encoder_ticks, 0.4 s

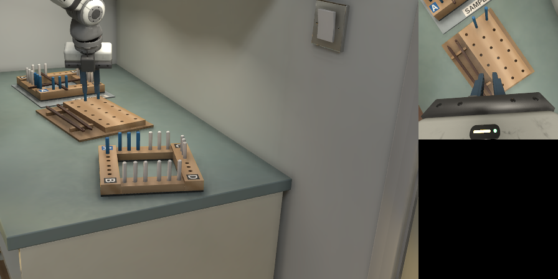R joints -26 33 89 17 43 -50, 616 324 907, 15 30 -94, 90 -43 1, 18. Torso joints 396. Base. Camera 107 -962 1303, 53 77 -36, 83 -55 5
1750,2421,3065,2245,2539,1484,18,396,0,0,2048

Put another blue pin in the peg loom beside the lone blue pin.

1670,2528,2874,2180,2589,1671,18,396,0,0,2048
